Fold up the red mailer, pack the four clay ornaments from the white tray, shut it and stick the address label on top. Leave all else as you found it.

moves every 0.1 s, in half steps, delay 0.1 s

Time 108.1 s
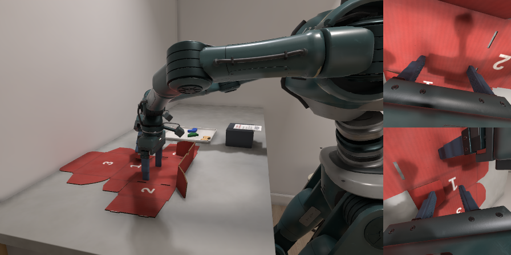C516 R452584458486582444481443420050e533523498 L465592435496600501476500403092e496507373

hold
R497510497498500498500
hold
hold
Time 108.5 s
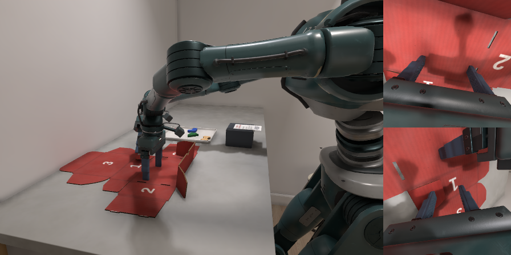C516 R452584458486582444481443420050e532523497 L465592435495600501476500403092e496507373

R499492506518500496500
R502476518537500492497
R502472538550500495500
R504482552555502500497e496448517
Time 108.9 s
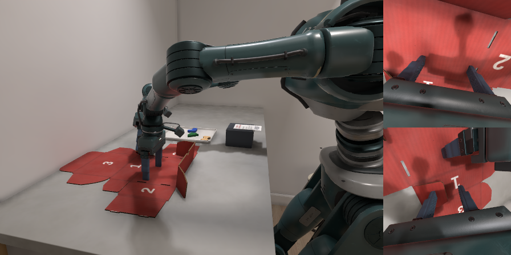C516 R453581460489589456480455413048e531519498 L465592435496600501476500403092e496507373

R498502566558504503500e493454506
R491518570556504504497
R492514545535502500500
R496506517512502499497
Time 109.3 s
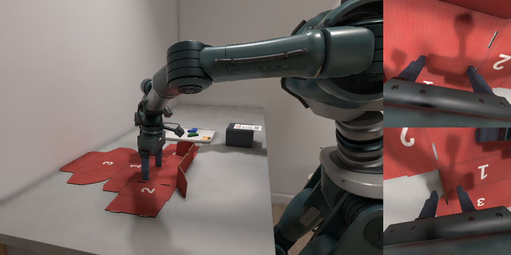C516 R453580473486599498478495403042e529510499 L465592435495600501476500403092e496507373

R497504503
R496504501498500500497
hold
R498504500500500498497
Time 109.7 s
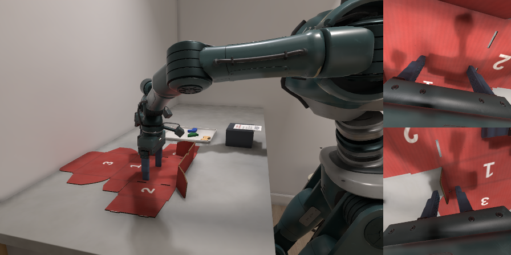C516 R453581475486599503477499403036e529510498 L465592435496600501476500403092e496507373

R498504498
R496504499500500500497
hold
R496504501500500500497
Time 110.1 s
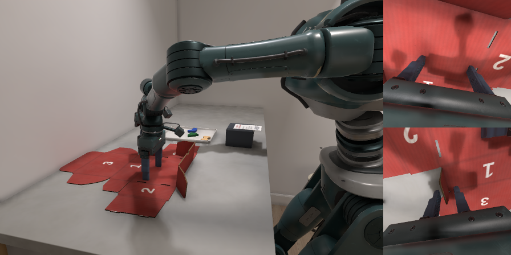C516 R453581475486599503477500403030e529510498 L465592435496600501476500403092e496507373

hold
R498504500500500498497
hold
R496504501500500500497
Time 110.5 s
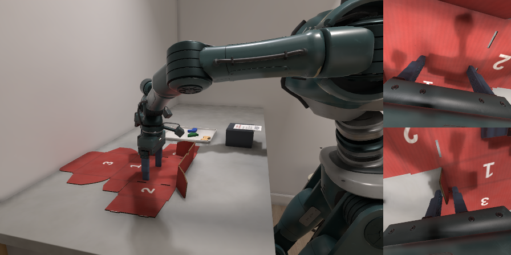C516 R453581475486599503477500403024e529510498 L465592435496600501476500403092e496507373

hold
R497504503500500500497
hold
R498504500500500498497
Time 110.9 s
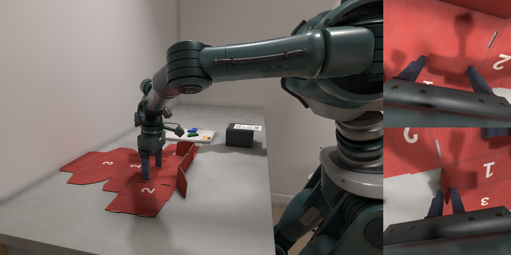C516 R453581475486599503477500403018e529510498 L465592435496600501476500403092e496507373

hold
R496504499500500500497
R496504501
R498504500500500500497
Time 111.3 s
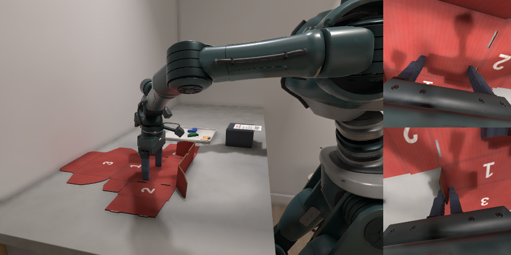C516 R453581475486599503477499403012e529510498 L465592435496600501476500403092e496507373

hold
R496502501500500498497
hold
hold
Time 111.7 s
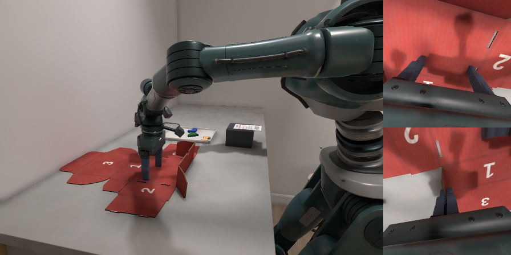C516 R453581475486599503476500403003e529510498 L465592435496600501476500403092e496507373

R502498498500498502500 L507536496501502504500
R511492495 L507534496502502510500
R523484493498500502500 L507534496503502514500
R535482490498500502500 L507532496503502514500
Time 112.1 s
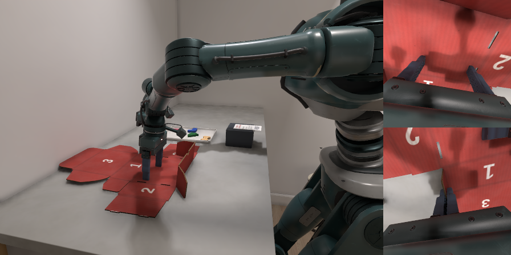C516 R454580475484599504477500403003e530509500 L465592435490599502476500403092e496506372

R542484486500498502500 L507532496503502514500
R547488483500498502500e519476541 L505530495505500511500
R551496480498498502500e519478537 L503530495501498506500
R551504480498496502500
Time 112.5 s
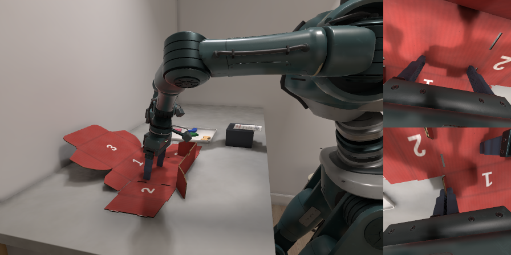C516 R463577474479598506475500403003e534505510 L466591435480598505474500404092e495503369

R551514480498496500500
R551524480498496498500
R547534481500496498500
R541542483500496498500
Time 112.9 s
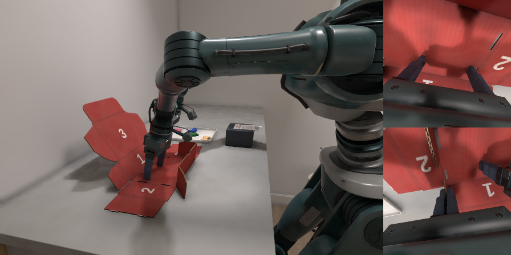C516 R472579472474596506475500403003e538503516 L466591435479598505474500404092e495503369

R529548485
R518552490
R510554492
R503556493e496520491 L503532495500496498500
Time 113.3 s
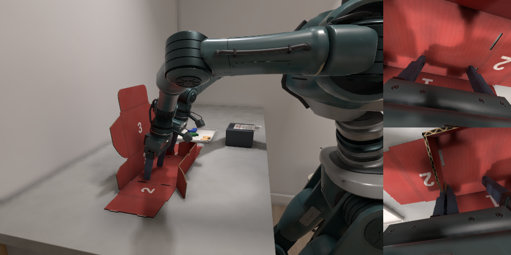C516 R477585470473596507476501403003e539505518 L466591435479598505474500404092e495503369

R497554495e495522489
R497550497 L503532495
R499546496497496497507
hold
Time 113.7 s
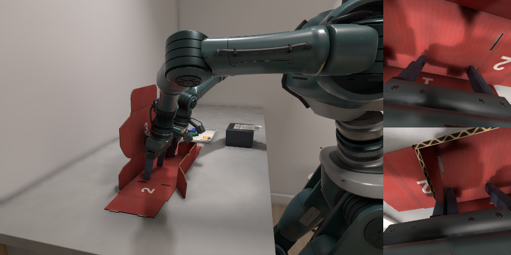C516 R477590470473596508475501403003e538508516 L466591435478597506474500403092e495503369

hold
hold
hold
L503498487499498496460
L505470476501500496460
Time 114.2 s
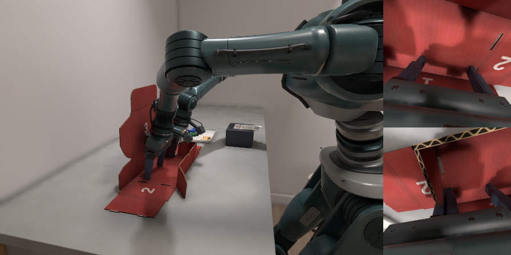C516 R477590470473596507476501403003e538508516 L466591435478597505474500403092e495503369

R502534498497498497500 L495460460513502493460e496468429
L489474441524504486460
L486488427527506484460
L485494423528506486460
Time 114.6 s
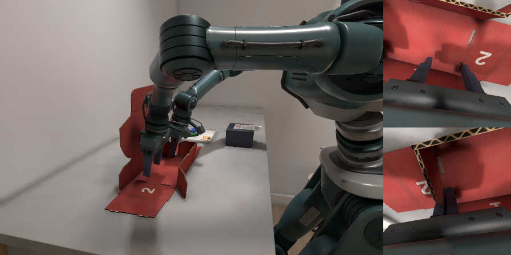C516 R477590470473596507476501403003e539508516 L467585426484598514473509404064e495499355

L483496426528504486460
L479498427529504485460
L473502434536508488463
L469508443542508488500
